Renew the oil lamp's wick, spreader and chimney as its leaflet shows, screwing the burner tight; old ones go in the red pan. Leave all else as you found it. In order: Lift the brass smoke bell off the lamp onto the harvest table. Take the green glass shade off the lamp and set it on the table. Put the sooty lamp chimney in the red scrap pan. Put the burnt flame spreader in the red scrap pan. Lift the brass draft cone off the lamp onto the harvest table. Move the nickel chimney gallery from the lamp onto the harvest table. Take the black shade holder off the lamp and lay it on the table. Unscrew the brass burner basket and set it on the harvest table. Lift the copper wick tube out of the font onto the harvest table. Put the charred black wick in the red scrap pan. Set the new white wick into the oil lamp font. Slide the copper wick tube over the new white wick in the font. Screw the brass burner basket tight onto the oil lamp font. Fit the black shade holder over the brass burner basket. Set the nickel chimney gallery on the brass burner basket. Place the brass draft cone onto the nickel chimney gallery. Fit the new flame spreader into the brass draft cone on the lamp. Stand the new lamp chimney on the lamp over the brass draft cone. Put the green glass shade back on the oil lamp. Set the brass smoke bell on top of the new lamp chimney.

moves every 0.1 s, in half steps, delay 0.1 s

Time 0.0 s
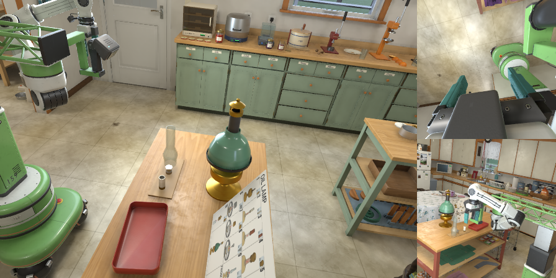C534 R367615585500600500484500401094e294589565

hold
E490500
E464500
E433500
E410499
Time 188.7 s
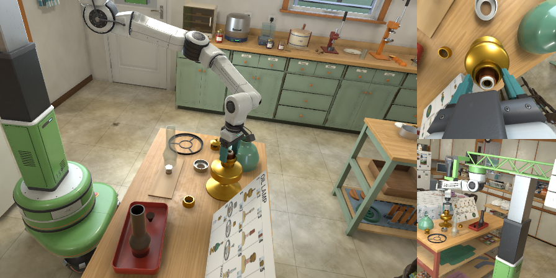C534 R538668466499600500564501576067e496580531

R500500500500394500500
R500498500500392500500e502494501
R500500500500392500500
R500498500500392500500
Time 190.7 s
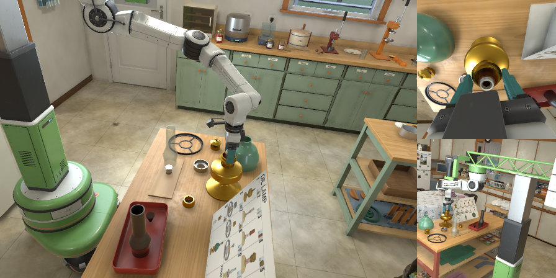C534 R538669467500600501511501401067e496579530

R498498499498392499500e502496501
R499498502500392500500
R500500500500394500500e499496497
R498502499500400500500
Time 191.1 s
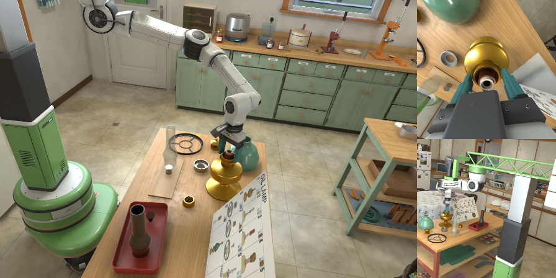C534 R538669467500600501580501439067e496579530

R500498500500436500500
hold
hold
R500500500500500500483
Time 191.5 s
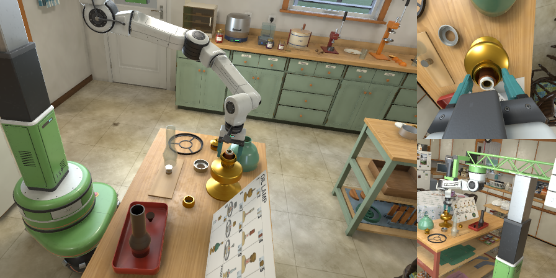C534 R538669466499600501599501483067e496579530

hold
hold
hold
hold
hold
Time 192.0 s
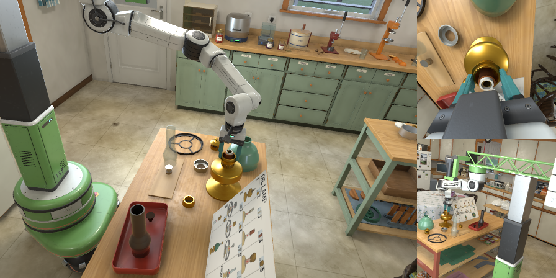C534 R538669466499600501599501483058e496579530

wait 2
R498498499500548500490
R498500499500594500500e500498500
R500500500500610500500
R500500500500612500500e501498503
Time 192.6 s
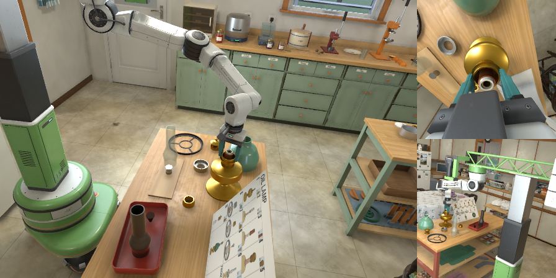C534 R538669466500600501587501451058e496579530

R500498500500612500500
R500498500500612500500
R500498500500612500500e500498500
R500498500500608500500
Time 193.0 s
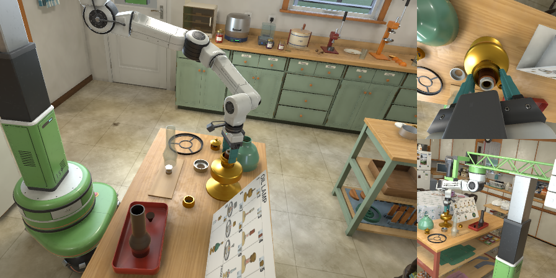C534 R538669466500600501522501403058e496580531

R500498500500588500500
R500498500500566500500
R500498500500552500500e501498498
R500498500500546500500
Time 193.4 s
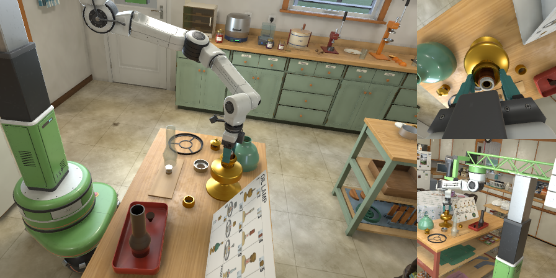C534 R538669467501600500458501409057e496580531

R501498498500542500500
R501498498500542500500
R501500498500544500500
R500500500500542500500e502494501
